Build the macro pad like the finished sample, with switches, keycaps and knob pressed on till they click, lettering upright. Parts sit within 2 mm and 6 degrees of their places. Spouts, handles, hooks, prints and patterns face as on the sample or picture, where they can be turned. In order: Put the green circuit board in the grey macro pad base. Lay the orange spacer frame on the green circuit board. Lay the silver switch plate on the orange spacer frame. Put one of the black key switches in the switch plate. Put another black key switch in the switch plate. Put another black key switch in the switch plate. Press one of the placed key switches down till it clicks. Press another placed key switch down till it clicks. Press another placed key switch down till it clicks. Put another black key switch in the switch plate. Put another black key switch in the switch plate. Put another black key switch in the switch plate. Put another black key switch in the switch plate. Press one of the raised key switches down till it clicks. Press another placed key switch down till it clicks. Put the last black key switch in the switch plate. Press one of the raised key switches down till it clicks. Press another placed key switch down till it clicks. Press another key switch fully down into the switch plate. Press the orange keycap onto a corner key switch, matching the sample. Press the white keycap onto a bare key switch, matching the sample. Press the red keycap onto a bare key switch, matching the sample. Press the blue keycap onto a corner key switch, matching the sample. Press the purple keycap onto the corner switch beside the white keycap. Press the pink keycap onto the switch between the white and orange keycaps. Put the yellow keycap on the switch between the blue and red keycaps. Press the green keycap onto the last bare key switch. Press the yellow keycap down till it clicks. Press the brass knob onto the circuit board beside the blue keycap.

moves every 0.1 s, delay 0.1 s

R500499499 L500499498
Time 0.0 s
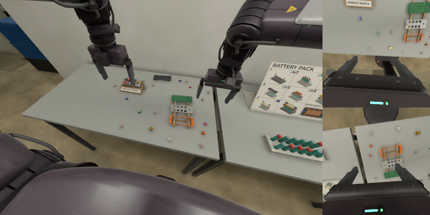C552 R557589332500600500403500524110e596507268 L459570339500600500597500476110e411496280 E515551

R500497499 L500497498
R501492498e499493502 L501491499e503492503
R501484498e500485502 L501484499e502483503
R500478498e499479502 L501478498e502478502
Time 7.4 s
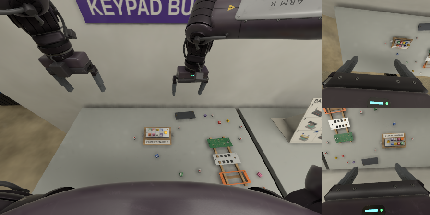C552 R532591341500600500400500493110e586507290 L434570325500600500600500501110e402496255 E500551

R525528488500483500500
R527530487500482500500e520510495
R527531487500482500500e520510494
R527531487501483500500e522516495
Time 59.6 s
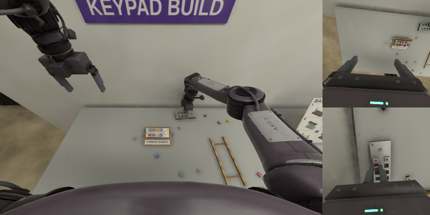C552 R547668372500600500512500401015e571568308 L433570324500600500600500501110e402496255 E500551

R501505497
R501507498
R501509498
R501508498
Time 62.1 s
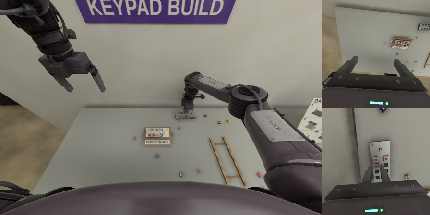C552 R547665372500600500511500401022e572567308 L433570324500600500600500501110e402496255 E500551

hold
hold
hold
R501501498
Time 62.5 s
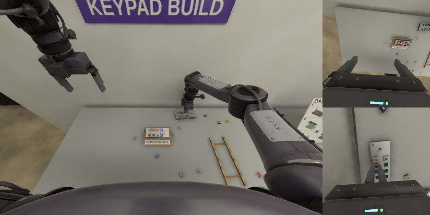C552 R547665372500600500512500401010e572567308 L433570324500600500600500501110e402496255 E500551

R500506498
R500511497
R500512497
R501510498
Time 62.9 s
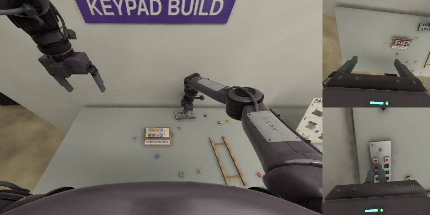C552 R547668372500600500511500401010e570569308 L433570324500600500600500501110e402496255 E500551

R501512498
R501514498
hold
R501512498
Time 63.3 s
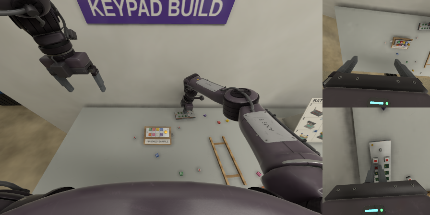C552 R547669374500600500511500401010e568570310 L434570325500600500600500501110e402496257 E500551

R501501498
R503490498
R512488499
R521494499
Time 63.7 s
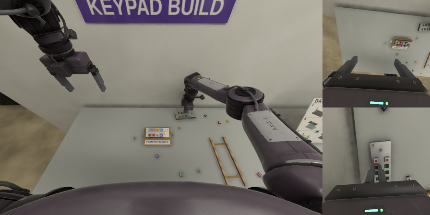C552 R548666372500600499512499401010e570568307 L433570325500600499600500501110e402496255 E500551

R516503497
R505509496
R500511498
R500512498
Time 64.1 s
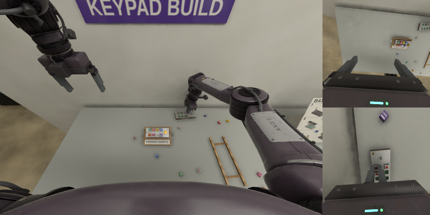C552 R553668373500600500511500401010e573569308 L433570324500600500600500501110e401496255 E500551

R500513498
R500514498
hold
R500512498
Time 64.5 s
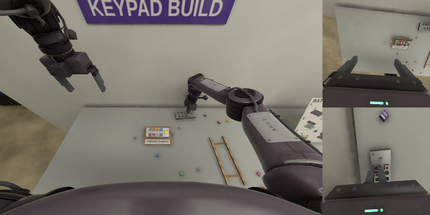C552 R553669374500600500511500401010e571570309 L433570325500600500600500501110e402496257 E500551

R500501498
R500490495e515489500
R502489483
R504494470
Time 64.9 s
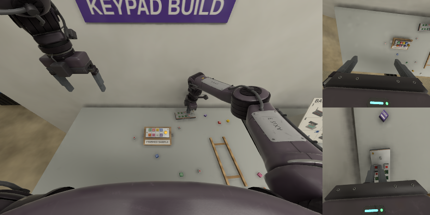C552 R553666371500600500512500401010e574567306 L433570325500600499600500501110e402496255 E500551

R503503476
R500509490
R499511498
R499513499
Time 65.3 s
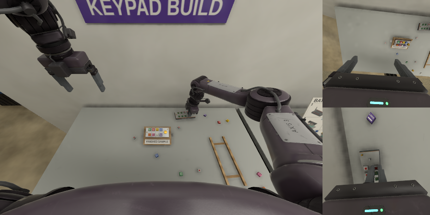C552 R554667366500600501511501401010e584566306 L433569325500600500600500501110e401496256 E500551

R499515499
R500517498
hold
R500512498
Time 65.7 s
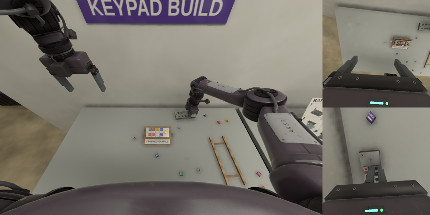C552 R554668366500600500511500401010e584567306 L433570325500600500600500501110e402496257 E500551

R499501498
R499490498
R499487499
R500491497
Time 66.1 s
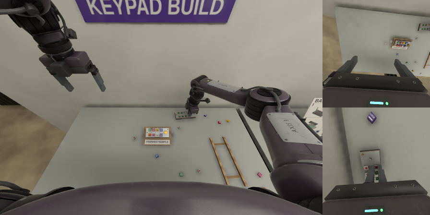C552 R554666364500600500511500401010e585566304 L433570325500600499600500501110e402496255 E500551

hold
hold
R500490499500498500500
R500479499500496500520
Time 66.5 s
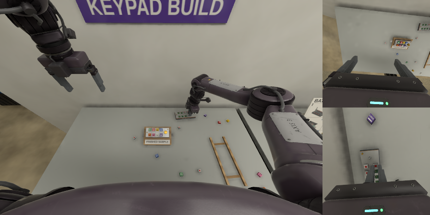C552 R554664364500600500512500401010e586565305 L433570324500600500600500501110e402496255 E500551

R498469491500494500500
R495464480500492500500e517477495
R491471466500491500500e520473491
R488483455500491500500e519476491
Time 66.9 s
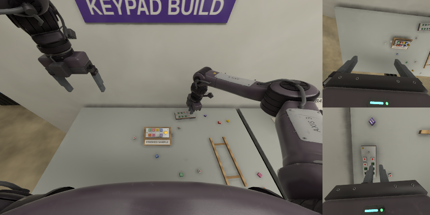C552 R552651359500600501522500402024e592558302 L433570324500600499600500501110e402496254 E500551

R486493450500491500500e517486490
R486498449499492500500e515496491
R486501449499492500500e513500492
R486501450499491501500
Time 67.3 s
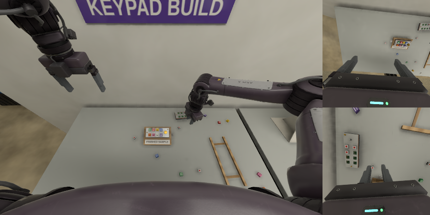C552 R546648337500600501535500406030e601551298 L433570325500600500600500501110e402496255 E500551

R486500450499491500500
R485499449500491500500
R485500449500491500500
R486500450500491500500e499503502
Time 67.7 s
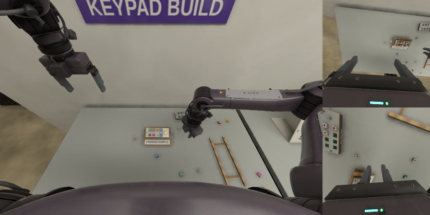C552 R540648315500600501547500412030e605552295 L433570325500600500600500501110e402496255 E500551

R486500451500491500500e494500506
R486500452499492500500e486493510
R488500459499492500500e484492511
R490500466500491500500
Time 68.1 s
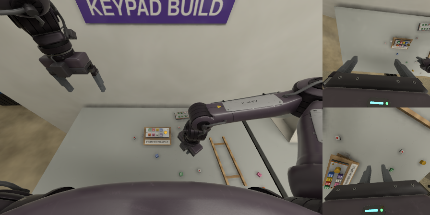C552 R534649294500600500559500419030e602552297 L433570325500600500600500501110e402496256 E500551

R493499474500493500500
R496499482499495500500
R499500491
hold
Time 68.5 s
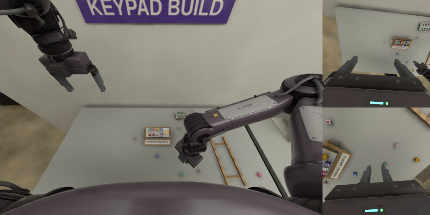C552 R531648284500600500566500425030e597551301 L433570325500600500600500501110e402496256 E500551

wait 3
R500500499
R500500500
R500500500
hold
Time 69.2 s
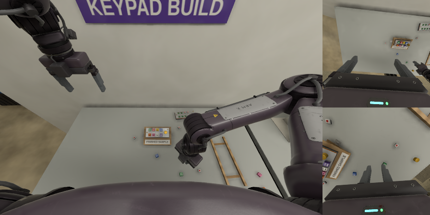C552 R531648284500600500566500425030e597552301 L433570325500600500600500501110e402496256 E500551

hold
B497501500
B487505500
B474511500
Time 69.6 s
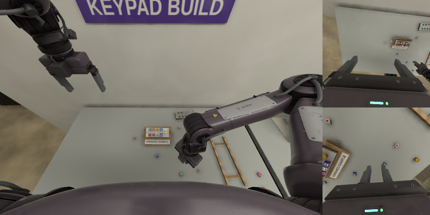C552 R531649284500600499566499425030e597552300 L433570325500600499600500501110e402496255 E500551

R499498494501500500500 B462516501
R497498493 B453519501
B447521501
B445522501
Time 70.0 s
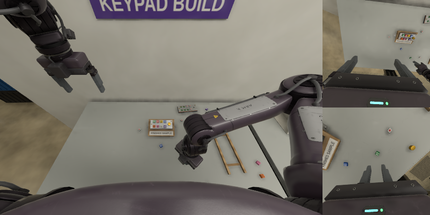C552 R531648283500600500566500425030e598552303 L433570323500600500600500501110e402496257 E500551

B448521501
B454519501
B464515500
B475510500
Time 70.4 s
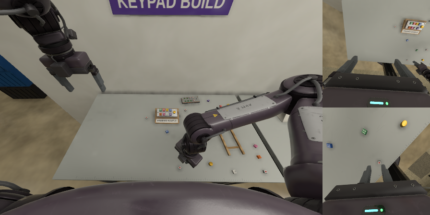C552 R531649285500600500566500425030e598552304 L434570326500600500600500501110e403496259 E500551

B488504500
hold
hold
hold
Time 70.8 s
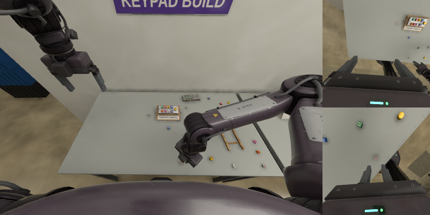C552 R531649285500600500566500425030e598552302 L434570326500600500600500501110e403496257 E500551

hold
hold
R499498495
hold
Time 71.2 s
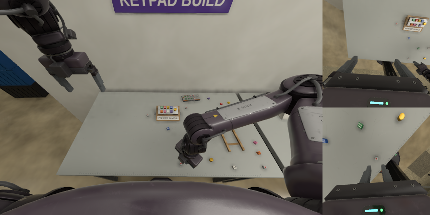C552 R531649284500600500566500425030e597552301 L433570324500600500600500501110e402496255 E500551

hold
hold
R501509500
R501519498
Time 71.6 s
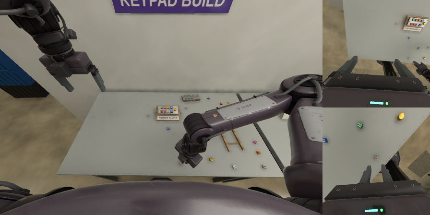C552 R531649285500600500566500425030e597552301 L433570325500600500600500501110e402496256 E500551

R500530498
R500539499
R501539499
R501533500
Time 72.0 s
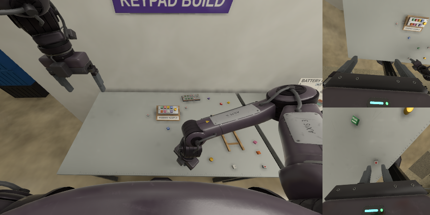C552 R531664284500600500566500425030e596560301 L433570325500600500600500501110e402496256 E500551

R501524500e497511500
R500516499
R500508499
hold
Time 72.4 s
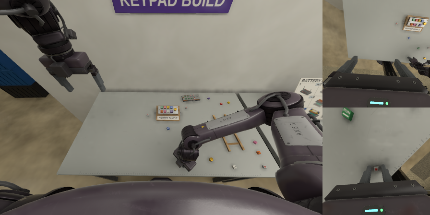C552 R531674285500600500566500425030e594567301 L433570325500600500600500501110e402496255 E500551

hold
hold
R500499499500500500470
hold
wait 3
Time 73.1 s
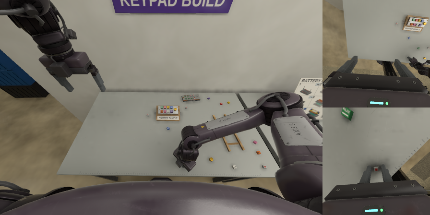C552 R531674285500600500566500425030e594567301 L433570325500600500600500501110e402496255 E500551

R501500499
hold
hold
R501495499500501500500
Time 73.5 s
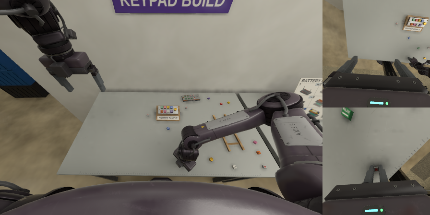C552 R531674285500600500566500425015e594567301 L433570325500600500600500501110e402496256 E500551

R501486499500503500500
R501474501500504500500
R503462504500506500500
R508458510500507500500
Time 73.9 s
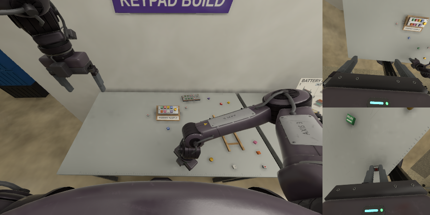C552 R532665285500600500562500422015e595564300 L433570325500600500600500501110e402496255 E500551

R514460518500507500500e521469490
R520468526500507500500
R525480534500507500500
R528491539500507500500
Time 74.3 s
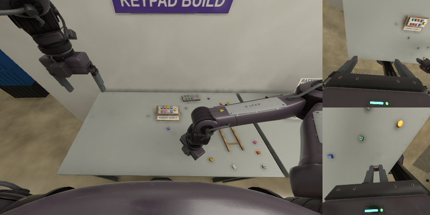C552 R538650295500600500553500415015e604552296 L433570325500600500600500501110e402496256 E500551

R529497540500507500500
R529500541500508500500
R528500541500508500500
R528500540500507500500e504496496
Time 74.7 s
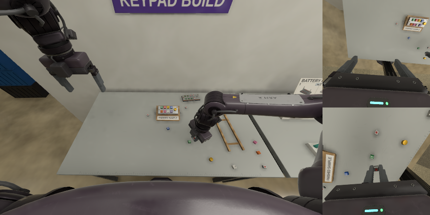C552 R551649314499600499543500410015e613549288 L433570325500600500600500501110e402496255 E500551

R528499540501507499500e500495500
R528499540501507499500e497499503
R528499540501507500500e496500504
R528500540500507500500e491500509
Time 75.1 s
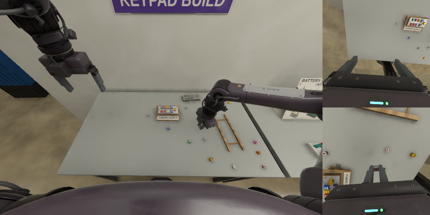C552 R563648332500600500533500406015e614548287 L433570325500600500600500501110e402496255 E500551

R528500541500507500500e488500512
R528500540501507500500
R528499539501507499500
R525499535500507499500
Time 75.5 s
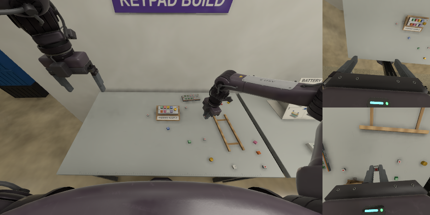C552 R576649351499600499523500403015e610548291 L433570325500600500600500501110e402496255 E500551

R520499529500507500500
R515499521501507500500
R511499515501505500500
R507499509501503500500
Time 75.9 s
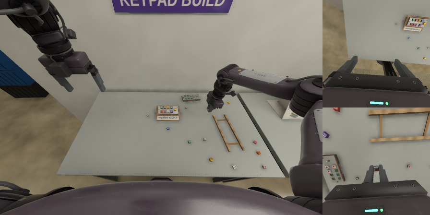C552 R584649363499600499512500401015e603550296 L433570324500600500600500501110e402496255 E500551

hold
R500499499
hold
hold
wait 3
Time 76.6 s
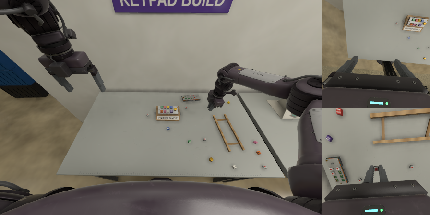C552 R585649365499600500511500401015e602550297 L433570324500600500600500501110e401496255 E500551

R499499498
hold
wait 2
B502501500
B508503500
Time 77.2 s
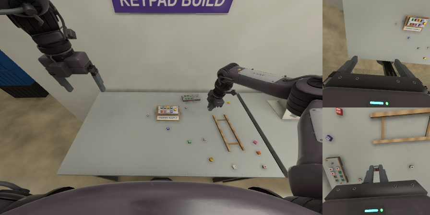C552 R585649365499600500511500401015e602550297 L433570324500600500600500501110e401496255 E500551

B517507500
B526511500
R498501502499500499500 B533513500
B538515500
